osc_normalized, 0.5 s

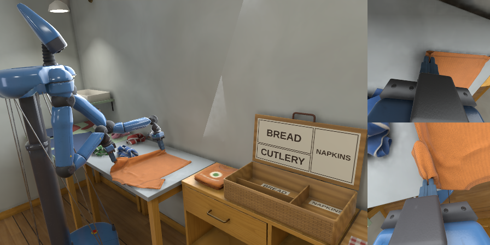R 292 -19 881, 22 17 -96, 24 -96 -11, 3. L 658 100 846, 18 -19 -97, 38 -89 25, 3. Base. Camera 213 -1698 1547, 32 91 -27, 93 -35 -7

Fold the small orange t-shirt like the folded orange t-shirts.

[0.153, -0.357, 0.023, -0.159, -0.115, 0.349, 0.96, 0.069, -0.166, 0.027, 0.197, -0.006, 0.013, 1.00, 0.000, 0.000, 0.000]
